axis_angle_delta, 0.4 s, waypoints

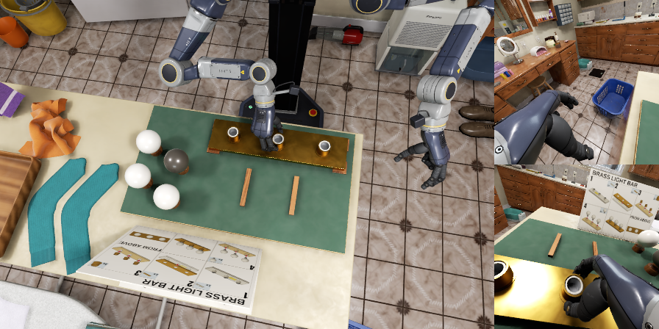R 414 2 923, 10 37 -92, 96 -27 0, 46, tips 15 13 124, 24 75 126, 5 73 124, -10 43 56, -22 42 51. L 507 395 1016, 32 -29 -90, -68 -74 0, 86, tips 15 4 124, 24 -97 125, 7 -97 125, -10 -41 66, -21 -39 59. Base. Camera 840 16 1895, -32 -10 -94, -13 99 -6

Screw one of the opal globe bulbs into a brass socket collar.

right position: 0.3 -2.0 5.0; rotation: -0.15 0.19 0.97 9.6; gripper: 9.6; thumb: 0.0 -2.4 -0.1; index: 0.0 2.6 0.0; middle: 0.1 3.2 0.1; ring: 0.0 -0.2 0.7; little: 0.1 -0.2 0.5
left position: 0.0 0.0 0.1; rotation: -0.39 0.31 -0.87 0.7; gripper: 8.6; thumb: 0.0 0.0 0.0; index: 0.0 0.0 0.0; ring: 0.0 0.0 -0.1; little: 0.0 0.0 -0.1
base: 0.0 0.0 0.0
